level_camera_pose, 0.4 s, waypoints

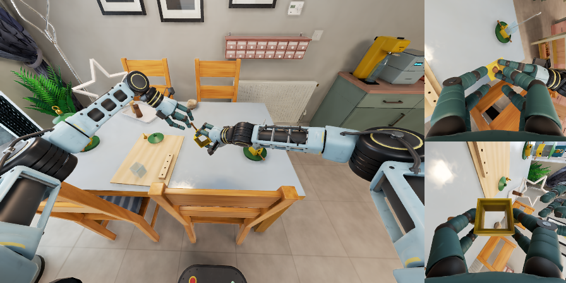R -35 436 461, -63 56 54, -57 -80 18, 51, tips 19 -34 131, 19 32 130, -19 32 131, -19 -35 131. L -107 363 472, 63 77 9, 74 -57 -35, 24, tips 19 20 131, 19 -20 131, -19 -19 131, -19 20 131. Base. Head 2 45. Camera 686, 0 71 71, 100 0 0
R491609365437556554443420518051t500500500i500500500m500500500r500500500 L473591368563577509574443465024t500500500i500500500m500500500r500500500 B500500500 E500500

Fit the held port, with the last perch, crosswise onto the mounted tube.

R494608366437556554444419518036t500522495i501467489m501468490r501534489 L471589369561578509574446460049t500517500i500483500m500483500r500517500 E501500
